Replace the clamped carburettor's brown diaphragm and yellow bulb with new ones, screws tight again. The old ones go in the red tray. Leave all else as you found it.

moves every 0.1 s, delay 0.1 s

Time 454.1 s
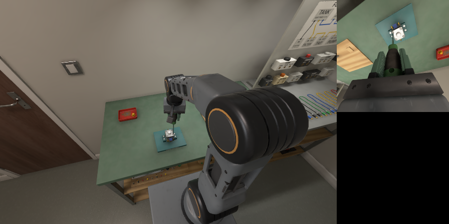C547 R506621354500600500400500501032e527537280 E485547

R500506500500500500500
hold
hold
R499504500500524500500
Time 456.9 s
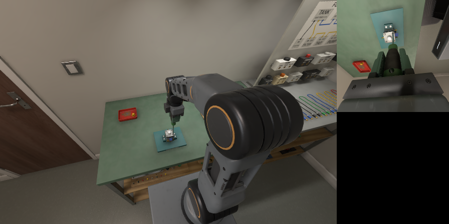C547 R506623355500600500521500402032e527537281 E485547

R500503500500539500500
R500503500500526500500
hold
hold
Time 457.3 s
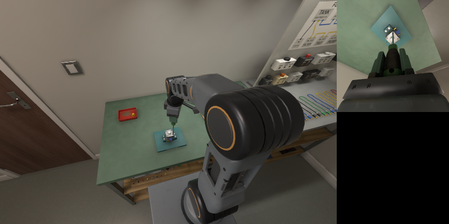C547 R506623355500600500471500404032e527537281 E485547

hold
R500503500501515500500
R500503499501528500500
R499503500500533500500
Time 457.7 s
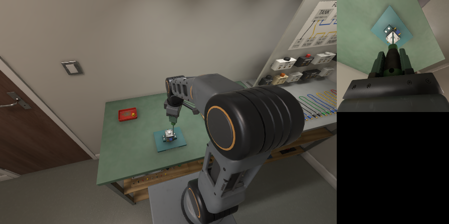C547 R506623354500600500462500407032e527537281 E485547

R499503500500534499500
R499503500500535500500
R500503500500533500500
R500503500500521500500
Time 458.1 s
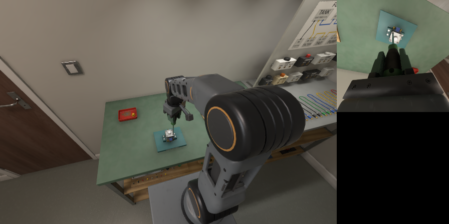C547 R506623354500600500424500435032e527537281 E485547

hold
R500503500500503500500
hold
R500503500500501500500
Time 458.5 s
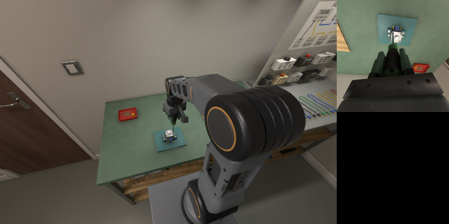C547 R506623354500600500414500449032e527537281 E485547

R500503500500494500500
R500502500500488500500
R500497500500490500500
R500492500500492500500
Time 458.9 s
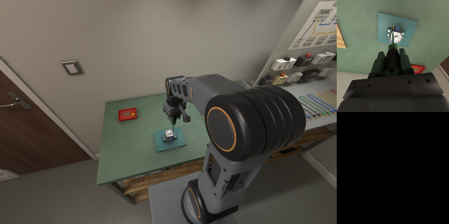C547 R506623354500600500420500440032e527537280 E485547

R500488500500475500500
R500488501500454500500
R500492502500444500500
R499497502500441500500
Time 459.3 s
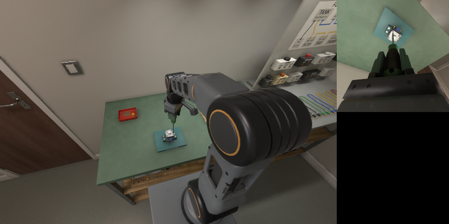C547 R506618354500600500457500410032e528537279 E485547

R498499502500441500500
R497500503500441500500
R495500504500442500500
R494500504500442500500
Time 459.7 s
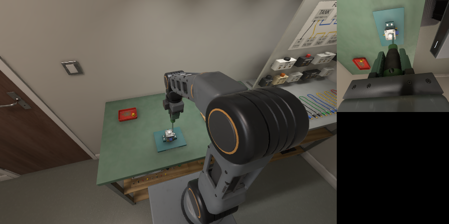C547 R505618355500600501542501409032e527537280 E485547

R493500504499441500500
R493500505500441500500
R492500505500441500500
R492500504500441500500
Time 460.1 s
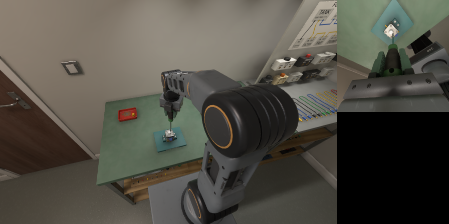C547 R502618357500600501596500474032e526538282 E485547

R492500504500442500500
R492500504500442500500
R492499503500441500500
R492499503500441500500
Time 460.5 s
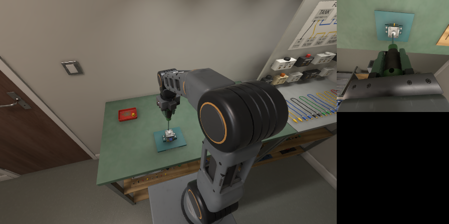C547 R499618359500600501582500557032e525538284 E485547

R493500503500442500500
R494500502500442500500
R495500502500441500500
R496500501500441500500
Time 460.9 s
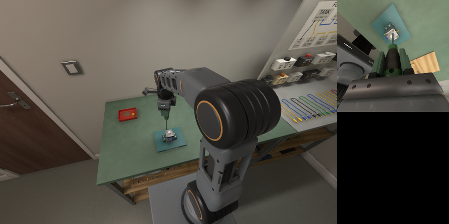C547 R496618360500600501508499600032e524538286 E485547

R498500500500441500500
R499500500500441500500
R500503500500441500500
R501506500500442500500
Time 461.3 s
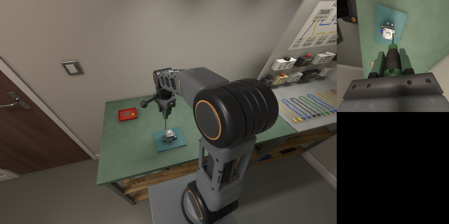C547 R495618361500600501428500570032e524539287 E485547

R501507499500442500500
R501505499500445500500
R501504500500465500500
R501504500
